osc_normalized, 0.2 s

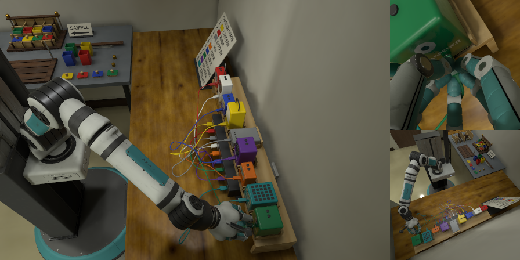R 700 -389 108, 71 0 -71, -71 1 -71, 10, tips 0 -13 147, 11 -4 147, 7 11 147, -9 11 147, -12 -4 147. Base. Camera 509 -632 906, 9 62 -78, 99 -13 1

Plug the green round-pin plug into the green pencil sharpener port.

[0.002, 0.002, 0.003, 0.000, 0.000, 0.000, 1.00, 0.000, 0.000, 0.000, 0.016, 0.001, 0.009, 0.004, 0.005, 0.012, -0.008, 0.009, 0.009, -0.012, -0.005, 0.008, 0.000, 0.000, 0.000]
